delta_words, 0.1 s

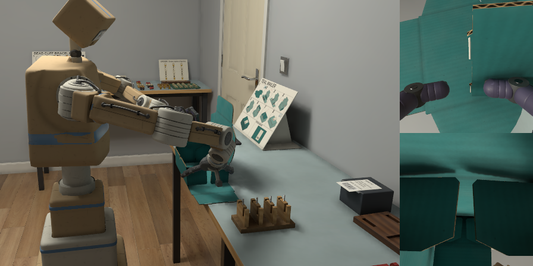R 35 550 1394, -17 64 75, -97 0 -23, 126, tips 0 -89 137, 0 86 139. L 5 431 1594, 77 16 -61, -5 98 21, 31, tips 0 24 128, 0 -23 128. Base. Camera 589, 0 27 96, 100 -2 0

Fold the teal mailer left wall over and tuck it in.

R right 0 tipaway 0t500502501i500498501 L down 11 near 3 tipaway 1 close 8t500496499i500504500 B500500500
